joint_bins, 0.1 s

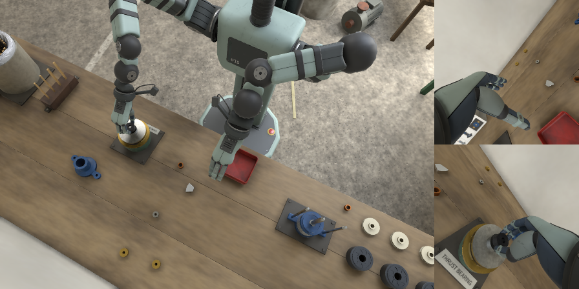R joints 150 42 31 115 41 -1 -30, 518 -243 118, 0 1 -100, 99 10 0, 21, tips 13 24 104, 21 58 105, 4 56 105, -8 34 52. L joints 153 18 52 101 57 -19 -11, 519 103 244, 0 0 -100, -100 0 0, 81, tips 13 10 103, 18 -89 104, 3 -89 105, -11 -90 102. Torso joints 656. Base. Camera 765 198 994, -35 -16 -92, -47 88 3

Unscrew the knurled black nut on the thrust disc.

125 133 124 116 112 101 84 19 127 127 129 128 129 128 128 128 128 128 128 127 128 128 128 128 128 128 128 255 128 128 128 128 128 128 128 128 128 128 128 128 128 128 128 128
